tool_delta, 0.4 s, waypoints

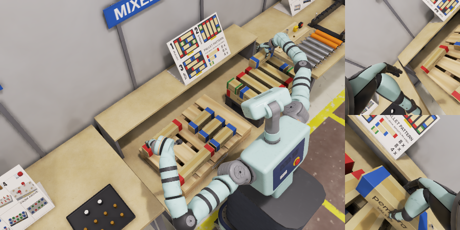R 469 1399 1518, -1 100 0, -66 -1 75, 50, tips 13 9 105, 18 72 106, 3 72 106. L -181 1179 686, 0 100 0, 67 0 -74, 81, tips 13 10 103, 18 -89 104, 3 -90 105. Base. Camera 1674, -7 80 60, 100 9 0

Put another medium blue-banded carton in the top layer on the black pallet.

R500500497500500500504t500497500i500503500m500503500 L500500500
